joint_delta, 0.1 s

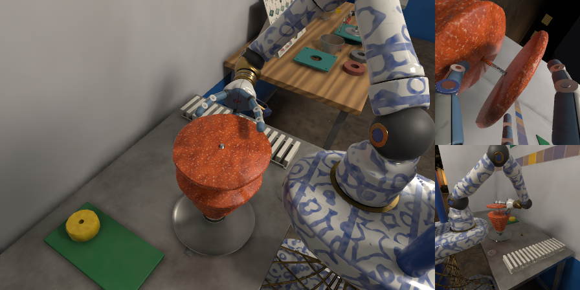R joints 46 45 34 114 40 78 -146, 389 103 317, -27 94 -23, -8 21 97, 142, tips 0 -79 147, 72 41 147, -71 41 146. Torso joints 591. Base. Camera 173 558 767, 33 -62 -71, -85 -53 7

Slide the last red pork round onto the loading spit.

R494478496503491485512500t500494498i500500500m500500500 B500500500
